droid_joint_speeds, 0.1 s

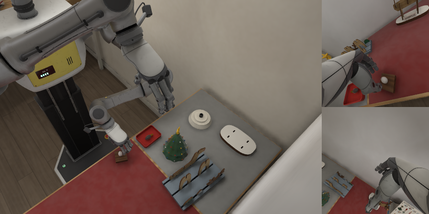R joints 114 29 -64 73 -103 95 -113, 611 104 650, 0 0 -100, 100 0 0, 104, tips 9 -10 133, 25 112 135, 7 113 135, -11 113 131. L joints 41 32 -100 124 1 -103 119, 402 64 89, 0 2 -100, -98 -21 0, 41, tips 14 -22 134, 25 -79 136, 6 -79 135, -11 -79 132. Torso joints 890. Base. Camera 928 -168 1111, -45 43 -78, 67 74 2

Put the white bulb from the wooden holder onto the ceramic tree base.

[0.00, 0.00, 0.00, 0.00, 0.00, 0.00, 0.00, 0.00, 0.000, 0.000, 0.000, 0.000, 0.000, 0.000, 0.000, 0.000, 0.000, 0.000, 0.000, 0.000, 0.00, -0.01, 0.01, -0.01, 0.01, 0.00, -0.01, 0.60, 0.000, 0.000, 0.000, 0.000, 0.000, 0.000, 0.000, 0.000, 0.000, 0.000, 0.000, 0.000, -0.001, 0.000, 0.000, 0.00]
